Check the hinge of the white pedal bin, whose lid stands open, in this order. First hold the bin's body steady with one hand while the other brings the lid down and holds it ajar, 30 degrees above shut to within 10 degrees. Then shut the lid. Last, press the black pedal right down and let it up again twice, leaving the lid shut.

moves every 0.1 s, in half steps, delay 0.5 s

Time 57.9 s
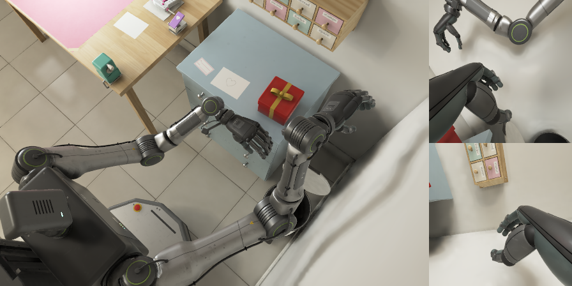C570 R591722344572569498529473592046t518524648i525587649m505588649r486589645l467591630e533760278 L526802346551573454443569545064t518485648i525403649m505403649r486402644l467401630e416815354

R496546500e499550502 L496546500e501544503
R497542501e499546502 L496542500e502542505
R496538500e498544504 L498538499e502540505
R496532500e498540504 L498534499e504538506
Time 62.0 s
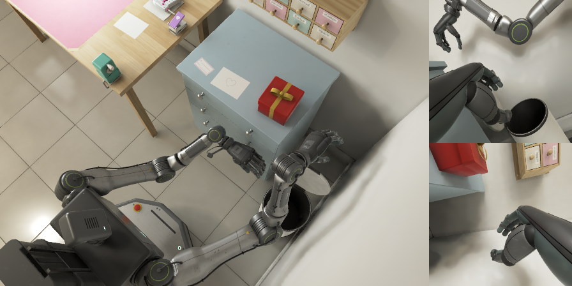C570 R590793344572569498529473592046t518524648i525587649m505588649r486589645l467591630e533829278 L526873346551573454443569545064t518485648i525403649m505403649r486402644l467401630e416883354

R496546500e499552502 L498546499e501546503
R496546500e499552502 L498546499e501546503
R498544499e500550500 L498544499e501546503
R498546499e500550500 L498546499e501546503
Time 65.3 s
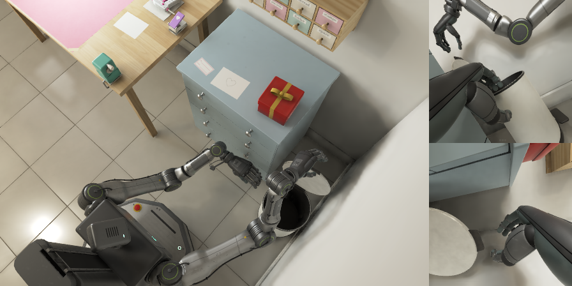C570 R590843344572569498529473592046t518524648i525587649m505588649r486589645l467591630e532880279 L525923346551573454443569545064t518485648i525403649m505403649r486402644l467401630e416936354

hold
hold
R496510499497500495500 L511500499501502498500
R494524498496500493500 L526500497501504496500
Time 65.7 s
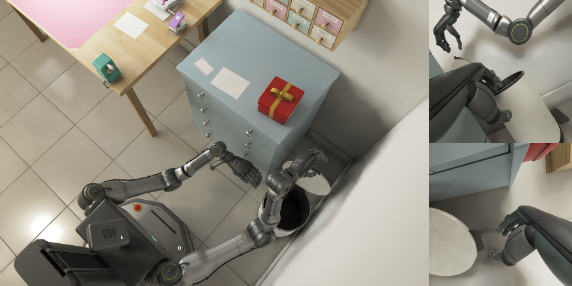C570 R590843344572569498529473592046t518524648i525587649m505588649r486589645l467591630e532880279 L525923346551573454443569545064t518485648i525403649m505403649r486402644l467401630e416936354

R496540499495500490500 L542500493502506494500
R498546501494500492500 L550500492502506494500
R499550504495500494500 L555502491502504492500
R501550504 L555506491504504493500
R503546505 L551508488
R503540505 L546510486504502499500
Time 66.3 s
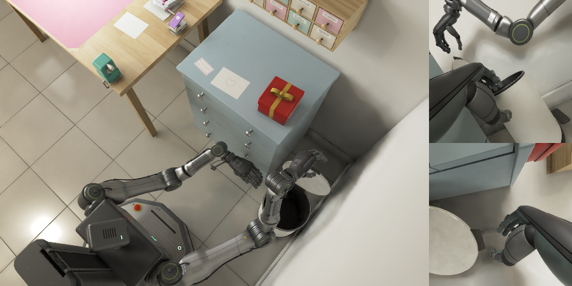C570 R590845344574568497528474592046t518524648i525587649m505588649r486589645l467591630e532883279 L527923346551572454444569546064t518485648i525403649m505403649r486402644l467401630e418934355

R501530504 L537514481503502503500
R499522502 L528516481505504504500
R499512502 L522514483505502504500
L514508489503502503500
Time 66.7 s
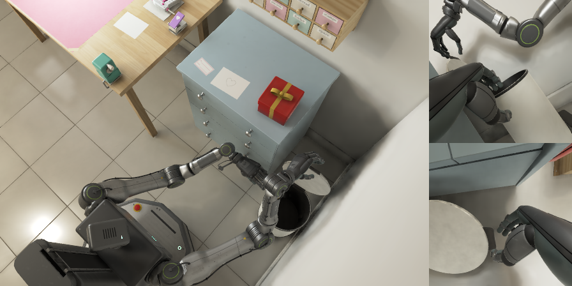C570 R590854344576564495527475593046t518524648i525587649m505588649r486589645l467591630e532891277 L537924344552571453448570549064t518485648i525403649m505403649r486402644l467401630e423924357

L506504493
hold
hold
hold
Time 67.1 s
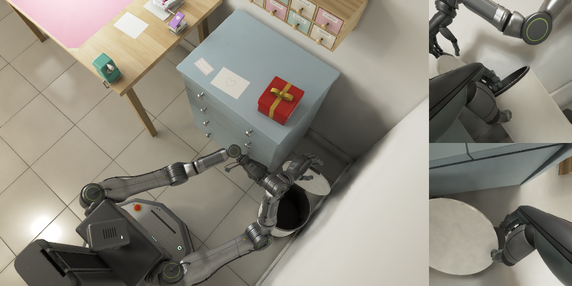C570 R591860345576564495527475593046t518524648i525587649m505588649r486589645l467591630e531897276 L545927341550573453449569551064t518485648i525403649m505403649r486402644l467401630e429913356

hold
hold
R501496498 L499496498
hold
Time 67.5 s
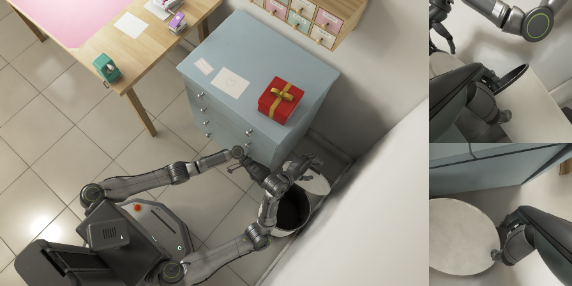C570 R591861345576564495527475593046t518524648i525587649m505588649r486589645l467591630e531897276 L547929340549574453448567553064t518485648i525403649m505403649r486402644l467401630e431908356

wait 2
Rt500501500i500499500m500498500r500498500l500499500 Lt500499500i500502500m500502500r500502500l500501500
Rt500505500i500495500m500495500r500495500l500495500 Lt500495500i500505500m500505500r500505500l500504500
Ll500504500
Rt500504500i500495500m500495500r500495500l500495500 Lt500496500i500505500m500505500r500505500l500504500
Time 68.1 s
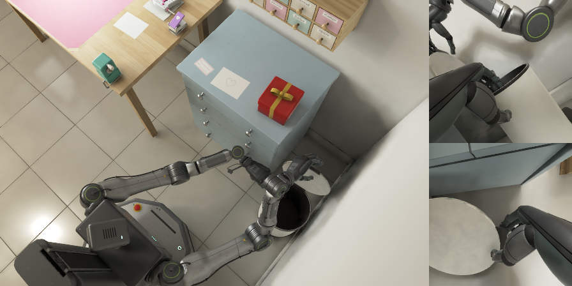C570 R592861345576565495527475593046t518524648i525587649m505588649r486589645l467591630e531897276 L547928340549574453448567553064t518485648i525403649m505403649r486402644l467401630e431908356

Rt500504500i500495500m500495500r500495500l500495500 Lt500496500i500505500m500505500r500505500l500504500
Rt500504500i500495500m500495500r500495500l500495500 Lt500496500i500505500m500505500r500505500l500504500
Rt500504500i500495500m500495500r500495500l500495500 Lt500496500i500505500m500505500r499500500l500504500
Rt500504500i500495500m500495500r500495500l500494500 L498498499t500496500i500505500m500505500l500504500
Rt500504500i500495500m500495500r500495500l500494500 Lt500496500i500505500m500505500r500499500l500504500
Rt500504500i500495500m500495500r500495500l500494500 Lt500496500i500502500m500502500l500504500
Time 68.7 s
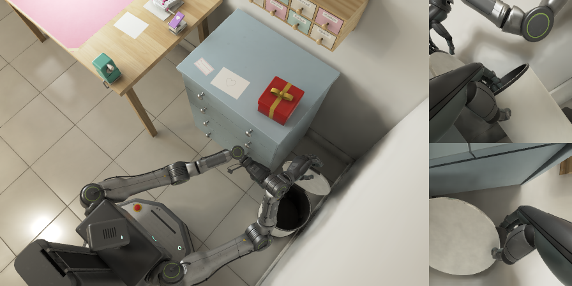C570 R592861345576565495527475593036t518528648i525582649m505582649r486584645l467585630e531897276 L547928340549574453448567553054t518480648i525408649m505408649r486407645l467405630e431908356

Rt500504500i500495500m500495500r500495500l501494500 Lt500495500i500499500m500499500l500505500
Rt500505500i501500500m500495500r500495500l501494500 Lt500495500i500499500l500505500
Rt500505500i500501500m500495500r500495500l500494500 Lt500495500l500505500
Rt499500500m500495500r500495500l500495500 Lt499495500l500505500
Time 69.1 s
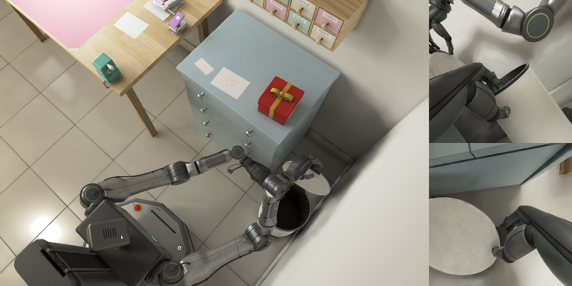C570 R592861345576565495527475593025t518533648i525576649m505576649r486577645l467579630e531897276 L547928340549574453448567553043t518476648i525415649m505414649r485409645l467410630e431908356

Rt500499500m500495500r500495500l500495500 Lt499495500l500505500
Rt500502499i500498499m500500499l500499500 Lt500496500l500505500
Rt502517495i500491497m500498498 Lt500496500l500505500
Rt503530489i499485495m500495497r500497498 Lt500496500l500506500
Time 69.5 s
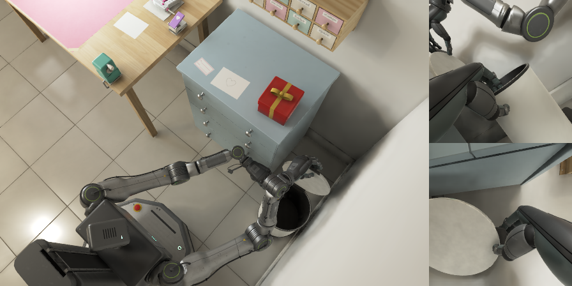C570 R592861345576565495527475593015t518537648i525571650m505569649r486571645l467571630e531897276 L547929340549574453448567553037t518470648i525415649m505415650r485409645l467416630e431908356

Rt504537484i499481493m500491496r500495498 Lt500496500l500506500
Rr501494497 Lt500496500l500506500
Ri500480492m500490495 Lt500496500l500506500
Rt504534485 Lt500496500l501506500
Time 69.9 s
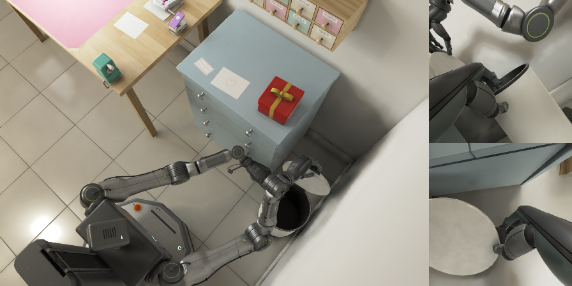C570 R592861345576565495527475593013t518538648i525573649m505565649r485565645l467565630e531897276 L547929340549574453448567553032t518464648i525415649m505414650r485408645l467422630e431908356

Rm501490495 Lt500496500
Ri498480492r500495498 Lt500496500
R498498501501500498500 Lt500496500l500501500
Lt500496500
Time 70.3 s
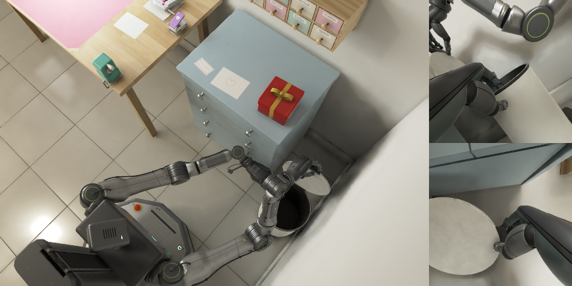C570 R592861345576565495527475593008t518543647i524571649m505566649r485565645l467566630e531897276 L547929340549574453448567553027t518459648i525415649m505414649r485408645l467430630e431908356

Li500501500m500501500l499498500
Lt500493497i500506499m500503499r500501500l500482500
Lt502482491i500512497m500507498r500503500l500483500
Lt504472485i500518495m500510497r500504499
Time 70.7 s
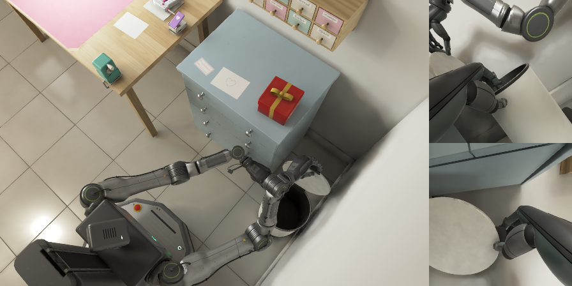C570 R592861345576565495527475593008t519543647i526571649m505565649r485565645l467566630e531897276 L547929340549574453448567553022t518455648i525415649m505414649r485408645l468436630e431908356

Lt503475486i499518495m500509497r500505499
Lt502483491i499517495m500508497r500505499
hold
hold
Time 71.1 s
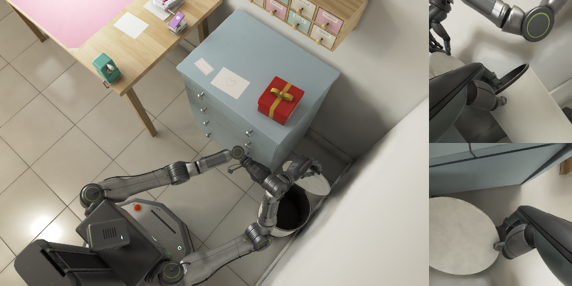C570 R592861345576564495527475593008t519543647i525571649m505566649r485565645l467566630e531897276 L547929340549574453448567553016t518449648i525416649m505415649r485409645l467431630e431908356

R487496486503504497500t502528489i499484494m500492496 Lm500509497
R476496468509508492500t501523491i499486495m500493496
R461500449514512487500t500520493i500488496m501494497r501496499
R452504436517514484500t500517494i500489496
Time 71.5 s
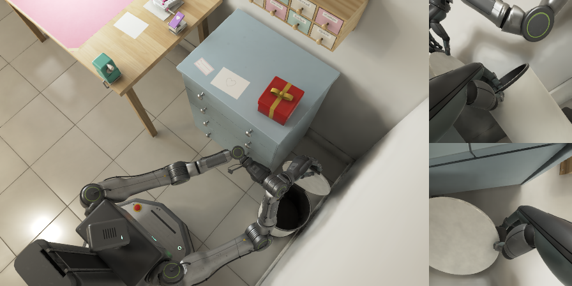C570 R592861345576564495527475593008t519543647i525571649m505566649r485565645l467566630e531897276 L547928339548574454448567553001t519437642i525419648m505418649r485411644l467419630e432908356

R446510428520518483500t500516495i500490497m501495498r501497499
R445516426520520483500t500515495m500496498
R445524426522520483500t500514495i499491497
R446530428521520485500t500514496
R450536429523520486500t500513496i500492498
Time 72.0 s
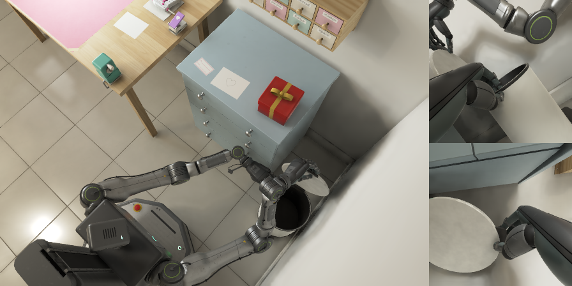C570 R588861341579561495530470591008t518542647i525571649m505565649r485565645l467566630e531902273 L547928339548574454448567553001t519437642i525419648m505418649r485411644l467419630e432907356

R451542432524520488500m500497499
R452548434526520489500 Lt502485492i500518495
R456554437528520491500r500499500
R459558440528522491500t500513496i499493498
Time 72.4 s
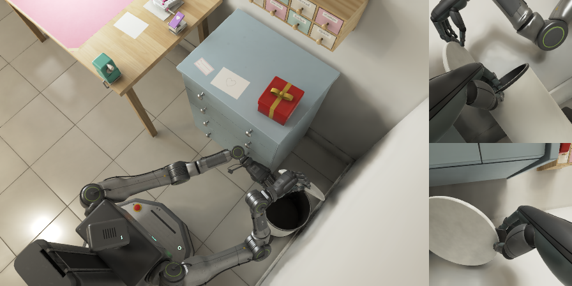C570 R579863328584553494534455582008t518542648i525571649m505565649r485564645l467566630e530914265 L547928340548574454448567553001t519437642i525419648m505418649r485411644l467419630e432907356

R464562446527524493500
R470562454526530495500m500498499
R474560461526532497500
R480556467521530500500 Lr499505499
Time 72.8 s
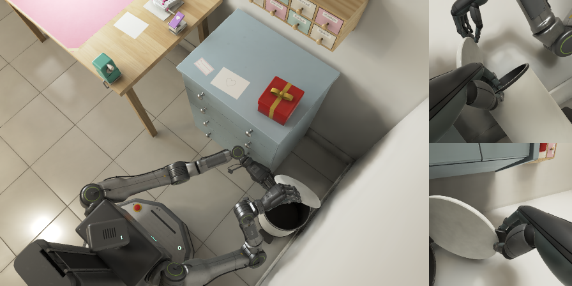C570 R569870315588547493538439570008t518541648i525571649m505565649r486563644l467566630e525929257 L547928340548574454448567553000t519437642i525419648m505418649r485411644l467419630e432907356

R486550475515526500500t501510497m500494497r500497499 Lt505487494m501510496r498506498
R494534484508518500500 L499490502t507489495i499520494r497507498
Lt509490496r497508497
Lr497509497
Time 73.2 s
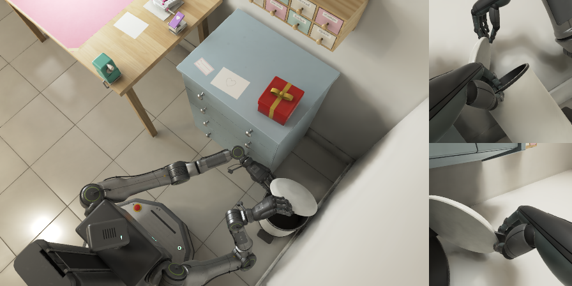C570 R562879305589544490542425551008t517542648i524571649m505565649r485563645l467566630e512946255 L547929340548574454448567553000t518437642i525419649m505418649r486412645l467419630e432907356

Rt502508498 Lt511490496r497510496
hold
Lt512490495r497508497
hold
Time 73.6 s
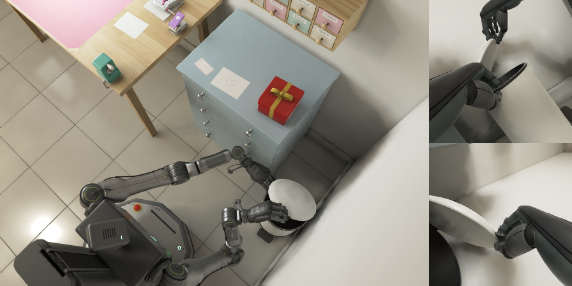C570 R559886301588544482547420536008t517544647i524573650m505568650r485565645l467566630e498957260 L547930340548575454448567554000t514434640i524418649m505417649r488415647l467419630e431908356

Lt513490495r497506497
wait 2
R503508497
Lt513489495
hold
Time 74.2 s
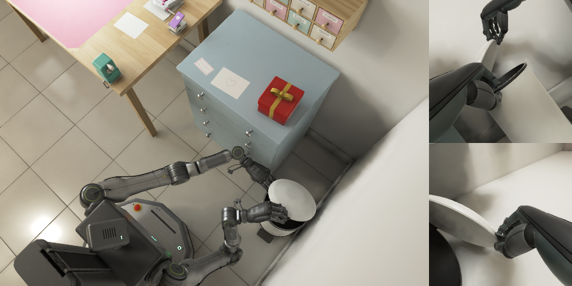C570 R559887300588544481548419535008t517544647i524573650m505568650r485565645l467566630e497957261 L547930339549574454449567554000t514435640i524418649m505418649r487416647l467419630e432908356

Lt514489495
hold
Ri500490497r501496498
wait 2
R506500500496502505500
R509494505493502508500
R510490507491502508500
R510490507491502508500 Lt509491496i501514496m500507497r499502499
R509492505 Lt503497499i500505499m500502499
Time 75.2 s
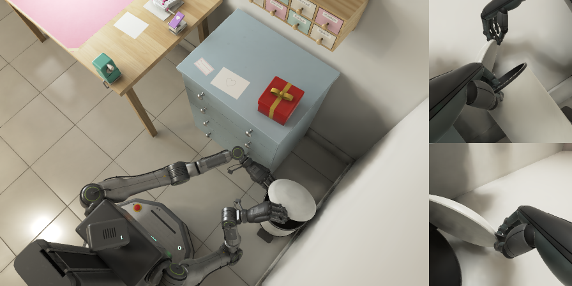C570 R559887300588544481548419535008t517544647i524573649m505567649r485564645l467566630e497957261 L547930339549574454449567554001t518437642i524419649m505418649r487416647l467419630e431908356

Rm500496498r499500500 Lt499500500i500499500m500499500r501500500
Rt503511497m500497499r500501500 Ll500499500
L498490501t500501500i500499500m500499500r500499500l500498500
Lm500499500l500498500
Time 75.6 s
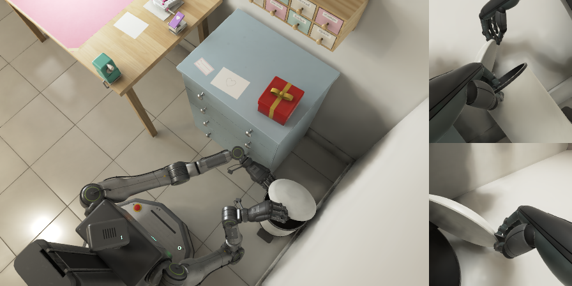C570 R559886301586546480550422537008t517543648i524571649m505566649r485563644l467566630e500955263 L547930339549574454449567554001t518437642i524419649m505418649r487416647l467419630e431908356

Lt501503500i499498500m500497500r500497499l500496500
Lt501515503i500493500m500493500r499495498l500494500
Lt501531505i500488500m500490500r498494498l500491500
Lt500533504i501489500m500491500r498493497l500491500
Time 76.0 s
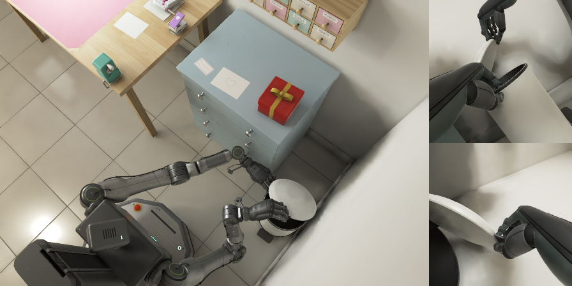C570 R560885301585547478552424538008t517542648i524570649m505564648r485562644l467566630e502952264 L547929339548574454448567553004t517438643i524417649m505416649r488415648l467419630e431908356

Li501495500m500495500r498493497l500495500
Rt503510497i500493498m501496499r500501500l500498500 L498492499t499510501i501500500m500499500r498494497l500499500
R501500498 Lt500504501i501502500m500502500l500502500
Rt499509497m500495498 L495494496499500502500i500503500
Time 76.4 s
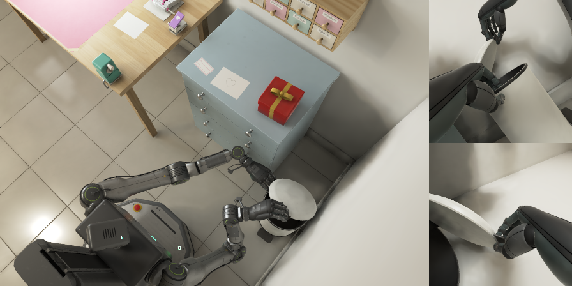C570 R560885302585547478552424538008t517542648i524570649m505564649r486562644l467566630e502952264 L547929340548574453448567553019t518448644i524411649m505411649r487412647l467413630e431908356

L492494493496502507500m500503500r499497500
L489494488490504512500i500503500m500503500
L486496485489504516500i500503500m500503500r500498501
L484498483489504518500i500503500m500503500
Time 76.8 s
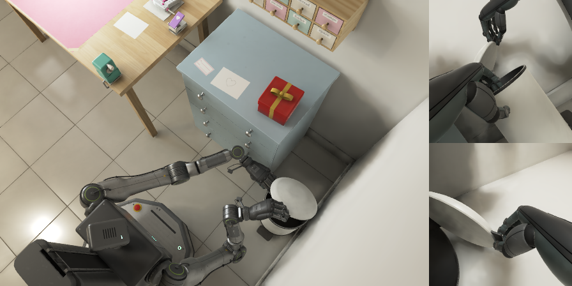C570 R560885302585547478552424539003t520545647i524567648m505564649r486563644l467565630e502952264 L547929340549574453448567552054t518476648i525404649m505404649r485408643l467406630e431908356

L484500485489504516500i500503500m500503500r501501501
L487498488490504514500r501504501
Rt497510497i500496499r500501500 L490498491491502508500r501505501
Li500502500
